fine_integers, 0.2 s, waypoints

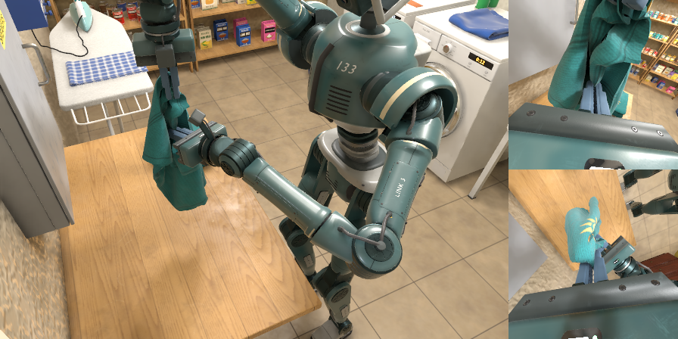R 499 -13 506, 0 0 -100, -97 24 0, 5. L 505 -31 389, 37 -91 -20, -92 -38 1, 3. Base. Camera 641 690 928, -31 -67 -68, -91 42 0
49926,-1294,50593,19342,-24744,-39,457,50474,-3083,38948,16708,-11050,13548,256,0,0,0

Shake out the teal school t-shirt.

50190,-4731,48693,19207,-24893,-100,0,50088,-2127,40370,17395,-11807,12627,403,-22,5,0
